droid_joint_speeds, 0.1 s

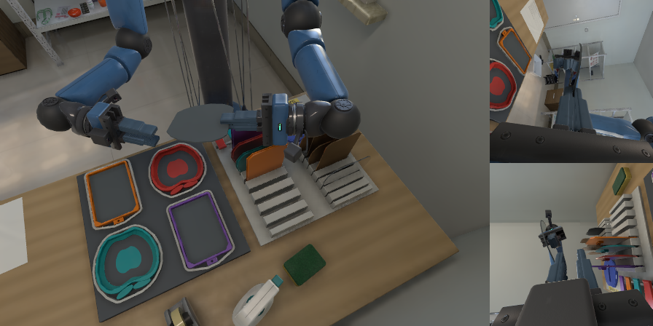R joints 34 7 96 88 -95 2, 520 -248 268, 49 87 -6, 14 -14 -98, 20. L joints -9 38 59 85 -102 167, 566 -82 314, -35 -93 -11, -35 2 94, 2. Torso joints 735. Base. Camera 901 -142 741, -47 14 -87, 29 96 0

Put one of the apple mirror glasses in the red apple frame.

[-0.13, 0.16, -0.20, 0.42, -0.23, -0.38, 0.79, 0.00, 0.00, 0.00, 0.00, 0.00, 0.00, 0.99, 0.000, 0.000, 0.000, 0.00]
